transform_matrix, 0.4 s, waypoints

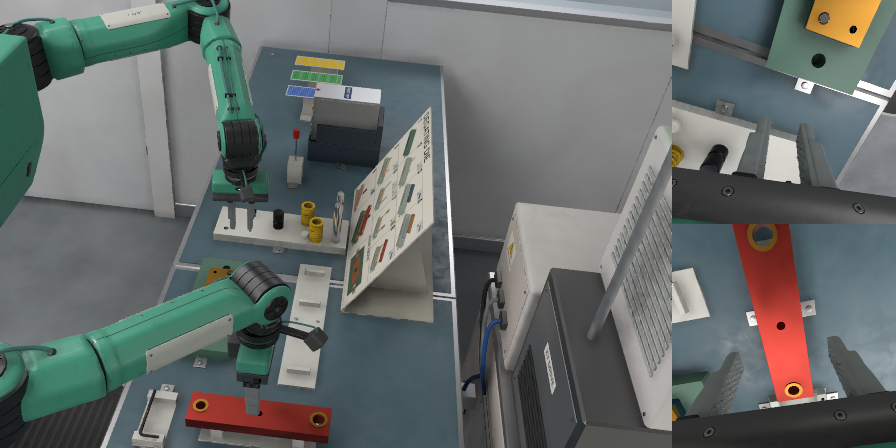R 643 -268 135, 0 -1 -100, 0 -100 1, 78. L 531 164 107, 0 0 -100, -99 -14 0, 25. Base. Camera 766 -979 1070, -2 77 -63, 99 9 7
right matrix: 1.000 0.001 -0.002 0.643 0.001 -1.000 -0.015 -0.268 -0.002 0.015 -1.000 0.135; gripper: 0.078
left matrix: 0.142 -0.990 0.000 0.531 -0.990 -0.142 0.004 0.164 -0.004 -0.001 -1.000 0.107; gripper: 0.025
base: 0.000 0.000 0.000

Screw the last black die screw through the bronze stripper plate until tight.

right matrix: 1.000 0.001 -0.002 0.643 0.001 -1.000 -0.015 -0.269 -0.002 0.015 -1.000 0.135
left matrix: 0.603 -0.797 0.002 0.534 -0.797 -0.603 0.004 0.235 -0.003 -0.004 -1.000 0.107
base: 0.000 0.000 -0.001
